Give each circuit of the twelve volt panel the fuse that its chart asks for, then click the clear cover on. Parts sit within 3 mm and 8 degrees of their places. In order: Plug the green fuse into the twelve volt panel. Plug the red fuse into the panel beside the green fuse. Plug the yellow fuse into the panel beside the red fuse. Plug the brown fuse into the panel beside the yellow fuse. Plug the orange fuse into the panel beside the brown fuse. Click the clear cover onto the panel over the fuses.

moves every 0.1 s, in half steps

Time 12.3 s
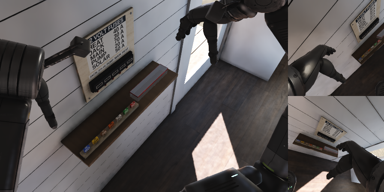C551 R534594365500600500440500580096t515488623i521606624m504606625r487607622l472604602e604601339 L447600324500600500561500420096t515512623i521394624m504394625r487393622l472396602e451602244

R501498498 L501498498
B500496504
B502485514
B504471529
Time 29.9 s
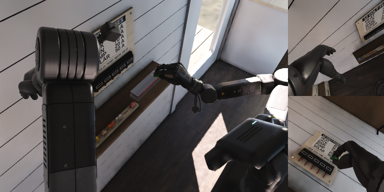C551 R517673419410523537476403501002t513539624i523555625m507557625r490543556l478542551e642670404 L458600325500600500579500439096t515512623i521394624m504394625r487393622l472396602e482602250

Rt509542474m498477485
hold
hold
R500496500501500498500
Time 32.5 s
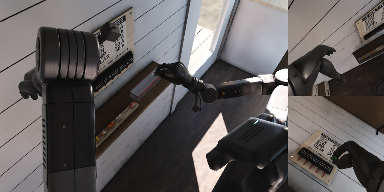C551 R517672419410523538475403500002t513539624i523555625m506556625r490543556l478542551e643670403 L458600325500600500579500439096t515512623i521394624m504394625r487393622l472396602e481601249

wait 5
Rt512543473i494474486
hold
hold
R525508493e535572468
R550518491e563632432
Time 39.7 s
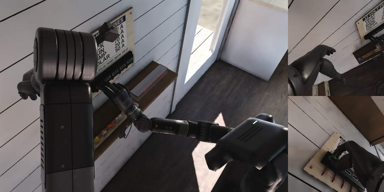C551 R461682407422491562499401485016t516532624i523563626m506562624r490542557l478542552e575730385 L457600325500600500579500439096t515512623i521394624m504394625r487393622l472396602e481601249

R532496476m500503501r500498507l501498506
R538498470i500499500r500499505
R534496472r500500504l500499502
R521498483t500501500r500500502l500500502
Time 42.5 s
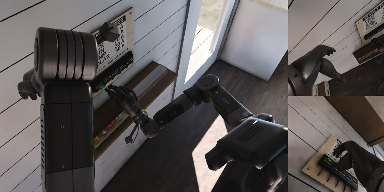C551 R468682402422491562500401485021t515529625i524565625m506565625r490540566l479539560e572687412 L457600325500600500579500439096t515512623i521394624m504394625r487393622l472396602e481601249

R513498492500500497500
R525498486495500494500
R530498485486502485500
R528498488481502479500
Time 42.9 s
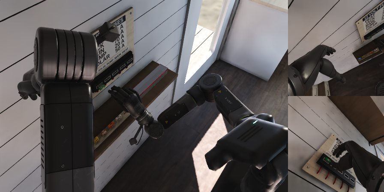C551 R471682400422497562495401489021t515529625i524565625m506565625r490540566l479539560e575687413 L457600325500600500579500439096t515512623i521394624m504394625r487393622l472396602e481601249

R525500493477502474500e528478512
R525500496473502472500e528474512
R524502500473502472500e528474512
R527506504475502470500e530478509
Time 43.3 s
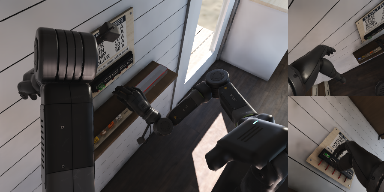C551 R476684399425522562477403506021t515529625i524565625m506565625r490540566l479539560e581683415 L457600325500600500579500439096t515512623i521394624m504394625r487393622l472396602e481601249

R524508507475502470500e529476508
R522510511473502469500e529472508
R520512514472502470500e524470507
R519514515473502472500
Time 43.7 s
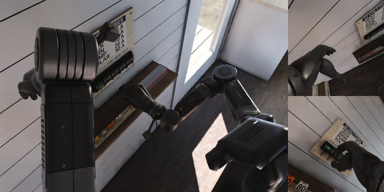C551 R480687401433548556458412523021t515529625i524565625m506565625r490540566l479539560e586678417 L457600325500600500579500439096t515512623i521394624m504394625r487393622l472396602e481601249

R520516517473502472500
R519518518475502470500
R516522519473502469500
R515522520475504470500
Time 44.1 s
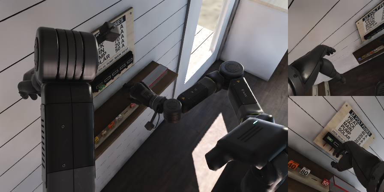C551 R485693405447572545440430540021t515529625i524565625m506565625r490540566l479539560e591673417 L457600325500600500579500439096t515512623i521394624m504394625r487393622l472396602e481601250

R514524522473504469500
R511526522472502470500e512474501
R509530521472502470500e507474500
R509530521473502472500
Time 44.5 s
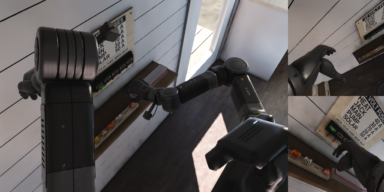C551 R487699409462586533430449551021t515529625i524565625m506565625r490540566l479539560e593669418 L457600325500600500579500439096t515512623i521394624m504394625r487393622l472396602e481601249

R509532519475502470500
R507534517475502470500
R504536515475502470500
R502536514473502472500
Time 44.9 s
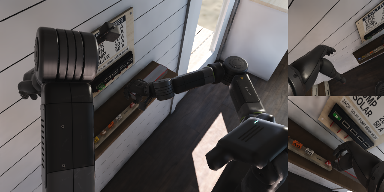C551 R489707413483597515423478559021t515529625i524565625m506565625r490540566l479539560e592667418 L457600326500600500579500439096t515512623i521394624m504394625r487393622l472396602e481601249

R502534511476502476500
R503532507482502480500
R502532504489502488500
R502532501
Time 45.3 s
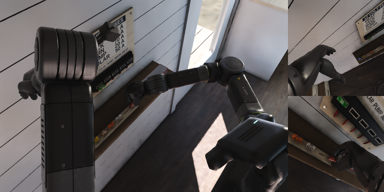C551 R490714414495600504422494562021t515529625i524565625m506565625r490540566l479539560e589667417 L457600325500600500579500439096t515512623i521394624m504394625r487393622l472396602e481601249

R503520500
R501508498
hold
hold
R501498498
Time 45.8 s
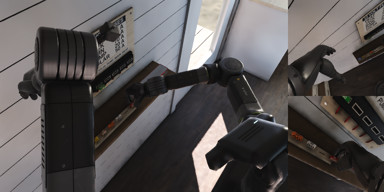C551 R490717414495600504422494562021t515529625i524565625m506565625r490540566l479539560e589669417 L457600325500600500579500439096t515512623i521394624m504394625r487393622l472396602e481601249

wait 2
R501502498
R500506497t500503500i500497500m500497500e502496501
Rt500505500i500495500m500495500
Rt500505500i500495500
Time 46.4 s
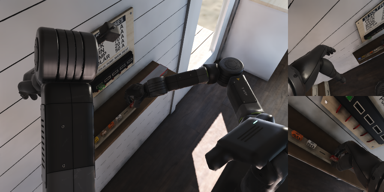C551 R490718414495600504422494562016t515531625i524562625m506562625r490540566l479539560e589668417 L457600325500600500579500439096t515512623i521394624m504394625r487393622l472396602e481601249

Rt500505500i500495500m500495500
Rt500505500i500495500m500495500
Rt500505500i500495500m500495500
Rt500501500i500494500m500495500
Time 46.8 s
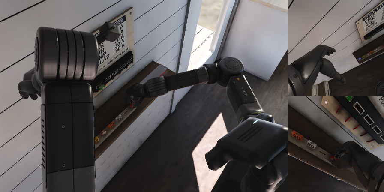C551 R490718414495600504422494562007t515536625i524557626m506557626r490540566l479539560e589668417 L457600325500600500579500439096t515512623i521394624m504394625r487393622l472396602e481601249

Rt502517494i498492497m499492496r500500499l500500499
Rt504534483i496484492m499485491r500500497l500500497
Rt507545471i495478487m498479486l501500497
R501494498r500500497
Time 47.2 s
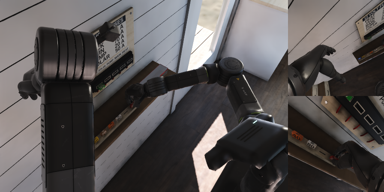C551 R490718414495600504422494562003t515539624i523556625m507556625r490540563l479539557e589668417 L457600325500600500579500439096t515512623i521394624m504394625r487393622l472396602e481601249

R501480498502500501500t506543473i495476488m497478487r500500497l501501497
R502464497504500505500
R503454495512500514500m498477486r500500497
R503452492520500524500i494476488r500500497l500500498
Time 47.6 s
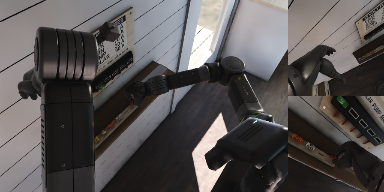C551 R490713414491599507422489562002t515539624i525556625m506557625r490540560l479540555e590667417 L457600325500600500579500439096t515512623i521394624m504394625r487393622l472396602e481601249

R501454491525498530500
R501454488526498533500r500501497l500500498
R501456488526500533500
R499458487526500533500
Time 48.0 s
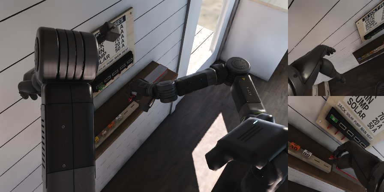C551 R489704413471593524427462557002t515539624i524556625m506556625r491541557l479540552e595668418 L457600325500600500579500439096t515512623i521394624m504394625r487393622l472396602e481601249

R498460486526500533500r499501499l500501499e514510500
R494460484525500534500
R493462483525500534500
R491466484526500533500r500502499l500501499
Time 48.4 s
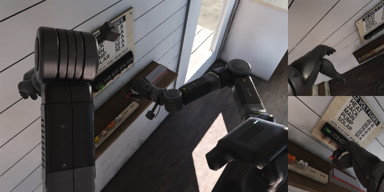C551 R487696411451578538438438549002t515539624i524556625m506556625r490541557l479541552e597671418 L457600325500600500579500439096t515512623i521394624m504394625r487393622l472396602e481601249

R489468488528500534500
R488470489528500534500
R488472489528500534500e482522497
R485474490526500533500
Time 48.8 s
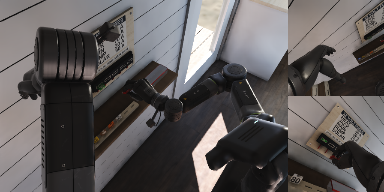C551 R485690410437560549453420537002t515539624i524556625m506556625r490543556l478542551e595677417 L457600325500600500579500439096t515512623i521394624m504394625r487393622l472396602e481601249

R483476493526500533500
R481480496526500533500
R480482501528500534500
R477486501528500534500
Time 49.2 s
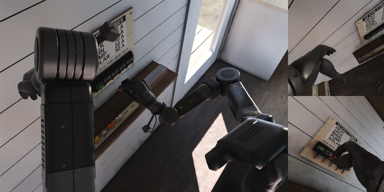C551 R480684409426532559475405520002t515539624i524556625m506556625r490543556l478542551e590682416 L457600325500600500579500439096t515512623i521394624m504394625r487393622l472396602e481601250

R475488504528500534500e465528490
R475492507526500533500e461524490
R476494510524500532500e461522490
R478498511520500527500e464522489
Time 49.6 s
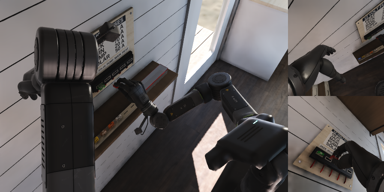C551 R475682411422505562496400503002t515539624i524556625m506556625r490543556l478542551e583688414 L457600325500600500579500439096t515512623i521394624m504394625r487393622l472396602e481601250

R483498510517500521500
R490498508512500514500
R495498504507500507500
hold
